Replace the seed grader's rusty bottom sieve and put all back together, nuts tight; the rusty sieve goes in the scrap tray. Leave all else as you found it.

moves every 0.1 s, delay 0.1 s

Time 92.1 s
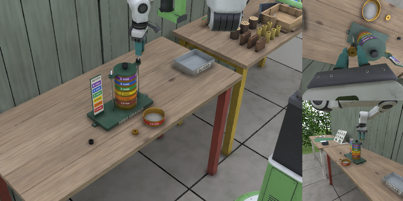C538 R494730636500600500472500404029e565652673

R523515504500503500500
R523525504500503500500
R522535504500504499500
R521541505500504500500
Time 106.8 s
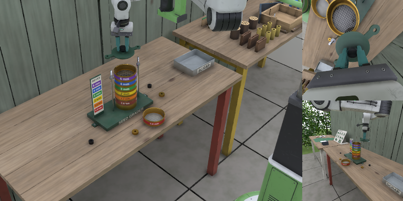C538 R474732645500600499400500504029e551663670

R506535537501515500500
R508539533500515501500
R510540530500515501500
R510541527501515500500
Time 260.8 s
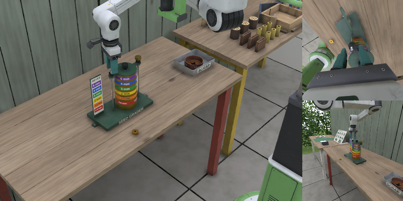C538 R465735608500600500450499586037e524651659

R525499489500482500500
R524511479500481500500
R522521472500481499500
R520531468500481499500
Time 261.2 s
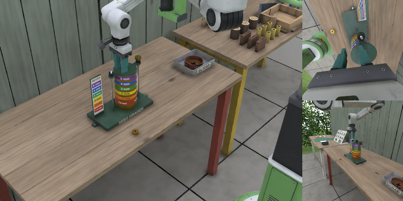C538 R475734604499600500429500570037e528649662

R517538468500481500500
R515543470500481500500
R513546473500481500500
R511547476500481500500
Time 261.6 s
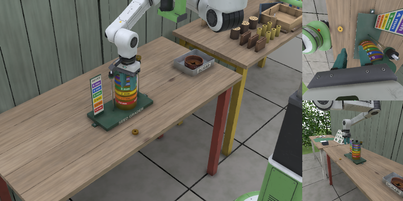C538 R483750591500600500412500547037e520659657

R509548478500481500500
R508549479500481500500
R507549480500481500500
R506546482499482500500
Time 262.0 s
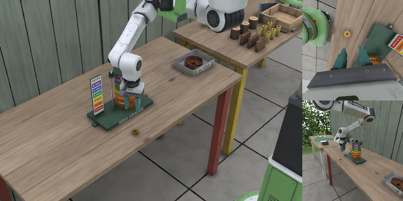C538 R487772581500600500402500520037e512673648

R505539485499482500500
R504529489500484501500
R502519492500487501500
R501510495500492500500
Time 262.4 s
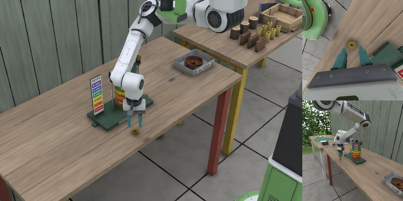C538 R489789574500600500400500493037e507683640

R501505498500496500500
R501502499500498500500
R500501500
hold
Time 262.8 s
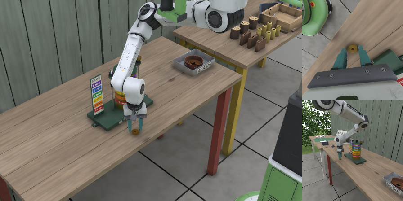C538 R490792573500600500401500484037e506685638

hold
R500502500
R500505500
R500508501
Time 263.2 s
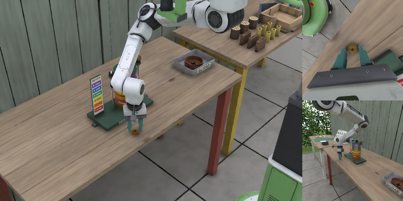C538 R490793573500600500401500484037e506685637

R500510501
R501508500
R501505499500500500480
R500503500
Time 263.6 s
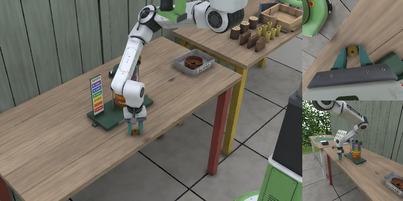C538 R490797573500600500401500484037e507688636

hold
R500501500
R500500500
hold
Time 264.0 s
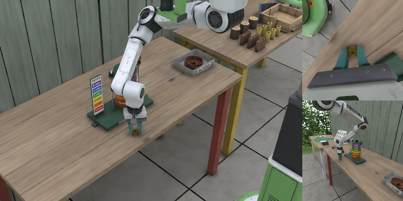C538 R490798573500600500401500484029e507688636

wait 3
R500492500500495500500
R499483501500490500500
R497475503500487500500
R495471506500485500500
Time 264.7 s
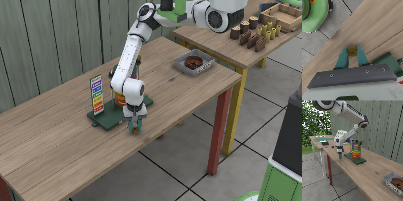C538 R489793573500600500403500475029e506685637

R493467509500483500500
R491464512500481500500
R489461514500481500500
R488459514500481499500
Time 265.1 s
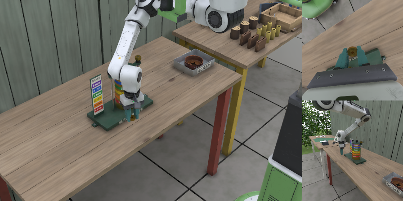C538 R486778578499600500413500450029e504671640

R487459515500481499500
R487459516500481500500
R487459517500481500500
R486459518500481500500
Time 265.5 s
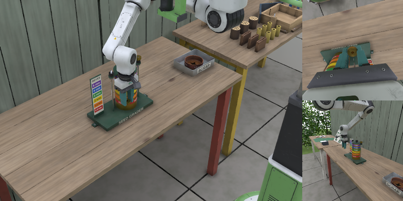C538 R480760584500600500431500428029e506654645

R486461518500481500500
R486463518500481500500
R486465518500481500500
R486467518500481500500
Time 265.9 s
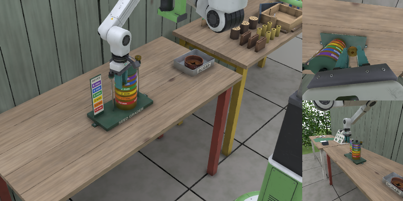C538 R474743592500600500454500411029e512641649

R486472517500480500500
R486477517500481500500
R487483517500482500500
R488490516500483500500
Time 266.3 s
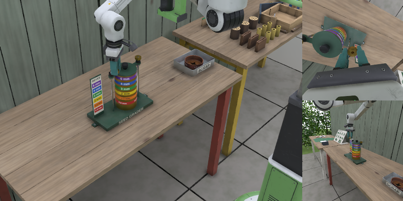C538 R468732600500600499481500402029e518635653

R489498514501485500500
R491504512501488500500
R494506508500492500500
R497505504500496500500
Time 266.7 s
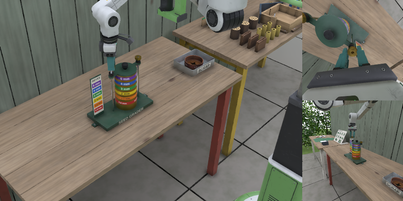C538 R463731606500600500502500400029e520636654

R498502502
hold
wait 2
R500500499
R500501499
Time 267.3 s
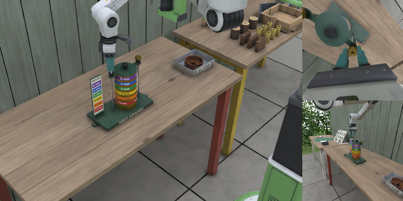C538 R463733606500600500504500400029e519638654

R500502500
R500503500
R500503500
R500504500
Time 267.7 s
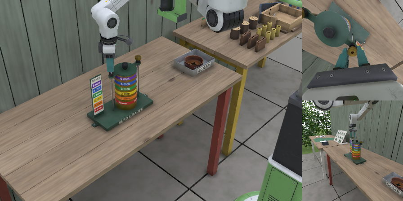C538 R463734606500600500504500400029e519638654

R500504500
R500504500
R500504500
R500504500
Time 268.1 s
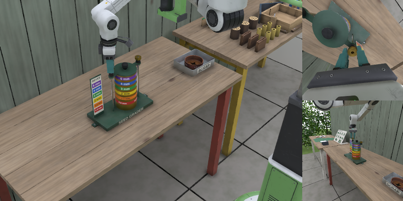C538 R462735606500600500504500400029e519640654

hold
hold
R500501500500523501500
R500501500500546501500
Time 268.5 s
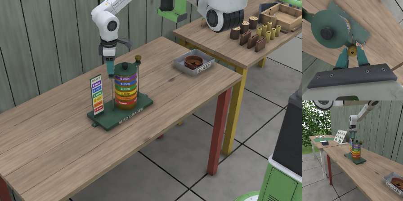C538 R463736606501600500504500400029e518640654

R500501500500555500500
R500501500500555500500
R500501500500556500500
R500501500500556500500e496492495
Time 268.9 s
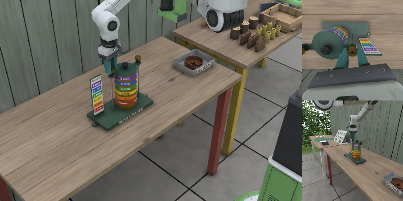C538 R463736606500600500436500423029e518638653

R500501500500556500500
R500501500500556500500
R500501500500555500500
R500501500500555500500e499500499
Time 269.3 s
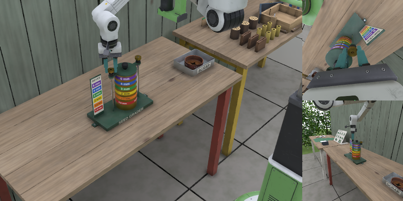C538 R463737606500600500400500496029e517635652

R500501500500556500500
R500501500500556500500
R500501500500556500500e498498498
R500501500500555500500e502505503
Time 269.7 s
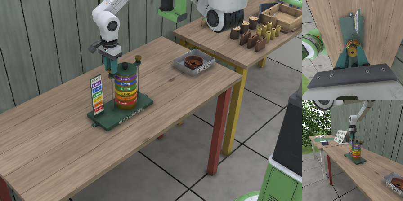C538 R463737606500600500430500571029e516633651

R500501500500555500500
R500501500500556500500
R500501500500556500500e501503502
R500501500500555500500
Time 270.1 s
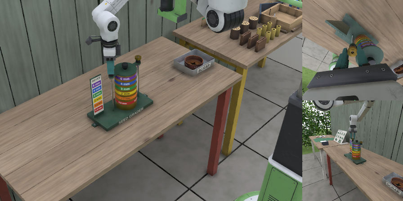C538 R463737606500600500505500600029e516633650

R500501500500555500500
R500501500500555500500e499499499
R500501500500555500500e501508503
R500501500500555500500
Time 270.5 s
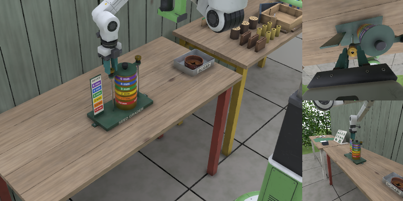C538 R463737606500600500577500564029e516633650

R500501500500555500500
R500501500500554500500e501504502
R500501500500544500500
R500501500500532500510
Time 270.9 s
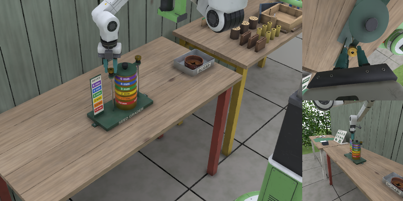C538 R463737606500600500599500487029e516634651

R500501500500517500509
hold
hold
R500499499500496500500
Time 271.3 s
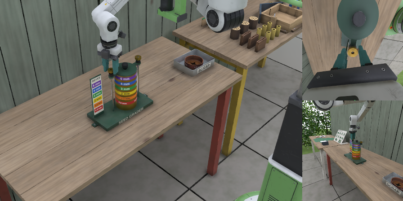C538 R463737606500600500591500458039e516634651

R500499500500477500500
R500500500500456500500
R500500500500447500500
R500499500500445500500
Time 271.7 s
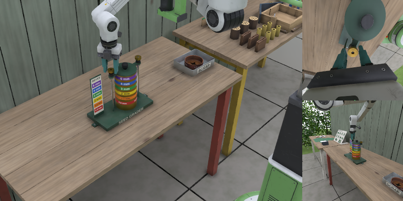C538 R463737606500600500600500491038e517636652

R501499500500444500500
R500500500500444500500
R500500500500445500500
R500500500500445500500
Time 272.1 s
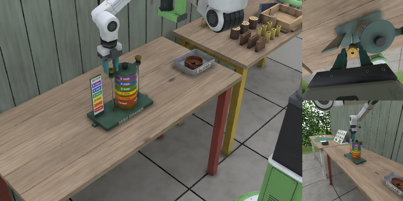C538 R463737606500600500574500568038e518639653

R500499500500445500500
R500499500500444500500
R500500500500444500500
R501500499499445500500
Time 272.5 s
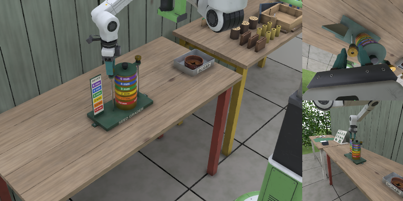C538 R462737606500600501500499600038e519642654

R501499500499445500500
R500499500500444500500
R500500500500444500500
R500500499500445500500
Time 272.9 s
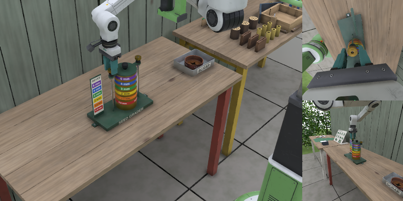C538 R463737606500600500426500567038e520644656

R500500500500445500500
R500499500500445500500
R500499500500445500500
R500500500500444500500
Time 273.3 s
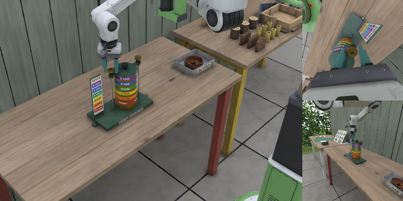C538 R462737606500600500400500491038e520646656

R500500500500444500500
R501500500500445500500
R501499500500445500500
R500499500500446500500
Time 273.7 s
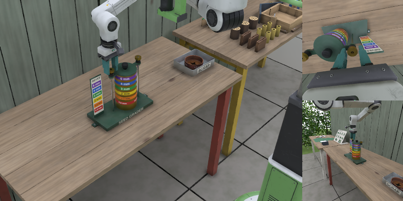C538 R463737606500600500440500420038e521648657

R500499500500456500500
R500500500500468500479
R500500500500482500500
R500500500500493500500
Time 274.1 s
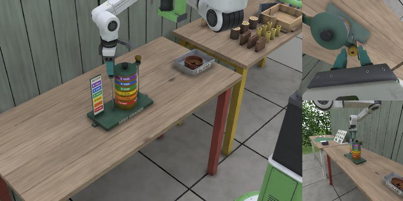C538 R463737606500600500502500400038e521649657

R500500499500498500500
hold
hold
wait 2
R500500500500523500500
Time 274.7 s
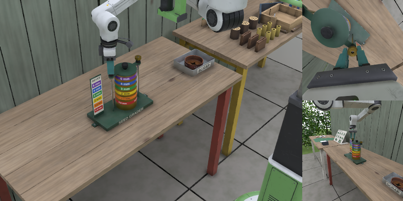C538 R463737606500600500508500400028e521649657

R500500500500546500500
R500500500500555500500
R500500500500556500500
R500500500500556500500
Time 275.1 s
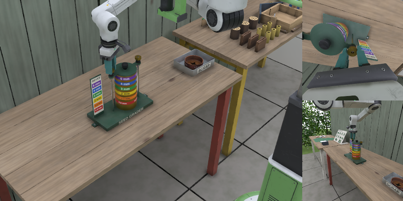C538 R463737606500600500456500410028e521648657

R500500500500556500500e498494498
R500500499500556500500
R500500499500556500500
R500500499500555500500
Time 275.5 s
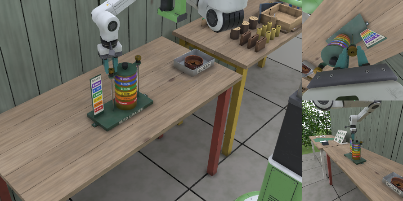C538 R463737606500600500404500473028e520646656

R500500500500555500500
R500500500500556500500
R500500499500556500500
R500500499500556500500
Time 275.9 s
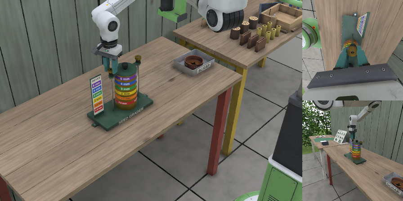C538 R463737606500600500415500553028e520645656

R499500499500556500500
R499500500500556500500
R499500500500555500500
R499500500500555500500
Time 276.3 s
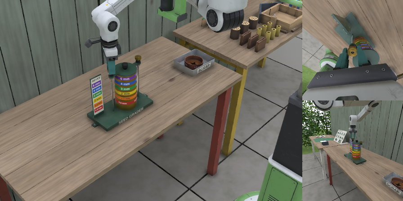C538 R463737606500600500483500599028e519643655

R499500500500556500500
R499500500500556500500
R499500500500556500500e497491496
R499500500500556500500
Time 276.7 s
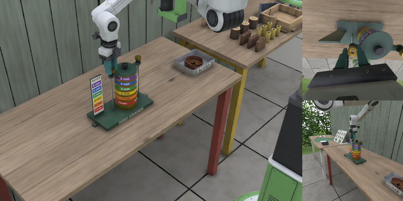C538 R463737606500600500561500579028e519641654

R499500500500556500500
R500500500500556500500
R500500500501554500500
R500500500501544500500
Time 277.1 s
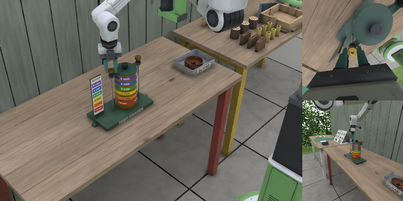C538 R463737606500600500600500507028e517637653

R500500500500532500510
R500500500500517500509
hold
R500500500500501500500
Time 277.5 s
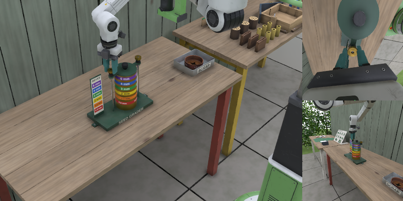C538 R463737606500600500591500459028e517635651

hold
hold
R500499500500496500500
R500499500500476500500
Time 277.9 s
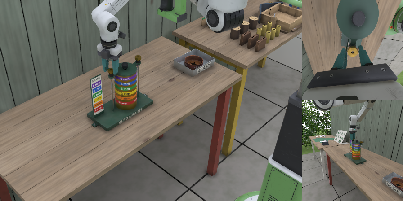C538 R463737606500600500591500458037e517635651

R500499500500456500500
R500500500500447500500
R500500500500445500500
R501500500500444500500
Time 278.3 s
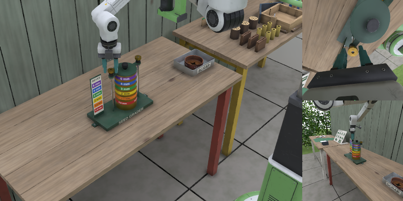C538 R462737606500600500599500511037e517637653

R500500500500444500500
R500500500500445500500
R500500500500445500500
R501499500500444500500
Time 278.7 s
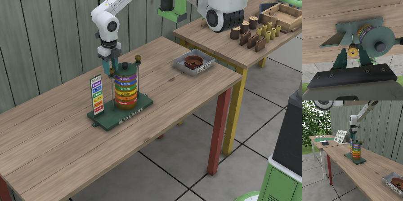C538 R462737606500600500559500581037e518641654

R500499500500444500500
R500500500500445500500
R500500500500445500500
R500500500500444500500
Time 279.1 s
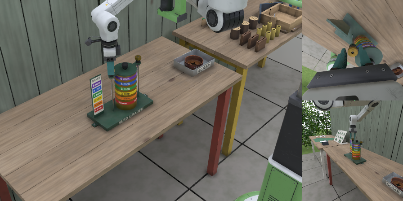C538 R462737606500600500479500598037e519643655

R500500500499444500500
R500500500499445500500
R501499500500445500500
R501499499500445500500
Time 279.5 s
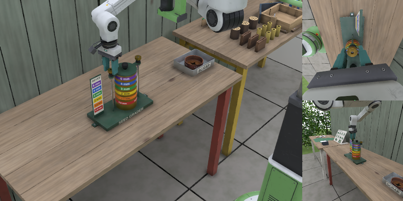C538 R462737606500600500414500550037e520646656

R500500500500445500500
R500500500500444500500
R500500500500444500500
R500500500500445500500
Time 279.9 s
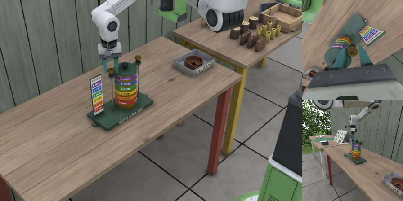C538 R463737606500600500405500470037e520647656

R500499500500445500500
R500499500500444500500
R500500500500446500500
R500500500500456500500
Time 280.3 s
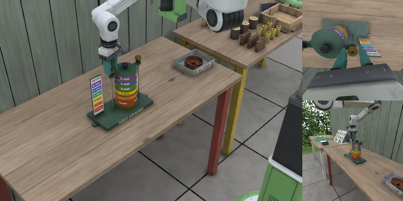C538 R463737606500600500458500409037e521649657

R500499500500468500479
R501499500500482500500
R501500499500493500500
hold
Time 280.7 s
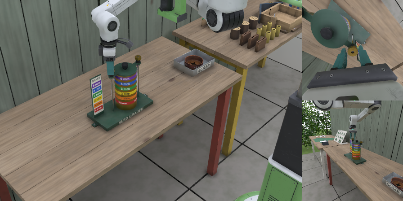C538 R463737606500600500507500400037e521649657

R500500500
R500500500
hold
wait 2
R500500500500523500500
